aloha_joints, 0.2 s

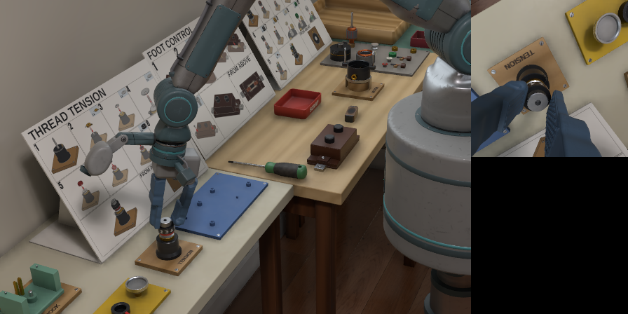R joints -44 48 98 2 20 84, 483 433 92, 15 16 -97, 65 73 22, 27. Torso joints 262. Camera -345 1442 915, 47 -74 -47, -86 -51 -5
[-0.760, 0.844, 1.718, 0.032, 0.352, 1.464, 0.30, 0.262]

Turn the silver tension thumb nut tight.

[-0.727, 0.851, 1.702, 0.282, 0.399, 0.832, 0.30, 0.262]
